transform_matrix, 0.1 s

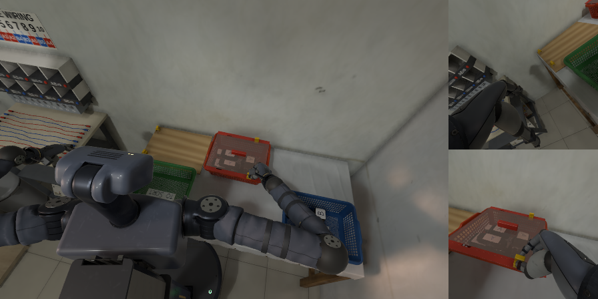R 367 -403 881, 21 44 -87, 94 -33 7, 1, tips 16 36 124, 16 59 126, 7 45 63, -10 43 56, -22 42 51. L 360 411 992, 0 0 -100, -98 20 0, 96, tips 15 12 123, 21 -106 124, 4 -106 125, -13 -107 122, -28 -104 102. Base. Camera -150 -250 1780, 60 -2 -80, -1 -100 2
right matrix: 0.257 0.942 0.214 0.367 0.837 -0.328 0.439 -0.403 0.484 0.067 -0.873 0.881; gripper: 0.001; thumb: 0.016 0.036 0.124; index: 0.016 0.059 0.126; middle: 0.007 0.045 0.063; ring: -0.010 0.043 0.056; little: -0.022 0.042 0.051
left matrix: -0.203 -0.979 0.001 0.360 -0.979 0.203 -0.004 0.411 0.003 -0.001 -1.000 0.992; gripper: 0.096; thumb: 0.015 0.012 0.123; index: 0.021 -0.106 0.124; middle: 0.004 -0.106 0.125; ring: -0.013 -0.107 0.122; little: -0.028 -0.104 0.102
base: 0.000 0.000 0.000

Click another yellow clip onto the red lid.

right matrix: 0.258 0.942 0.214 0.364 0.837 -0.328 0.438 -0.403 0.483 0.066 -0.873 0.880; gripper: 0.000; thumb: 0.017 0.050 0.119; index: 0.019 0.043 0.120; middle: 0.007 0.045 0.062; little: -0.021 0.041 0.052
left matrix: -0.203 -0.979 0.001 0.360 -0.979 0.203 -0.003 0.411 0.003 -0.001 -1.000 0.992
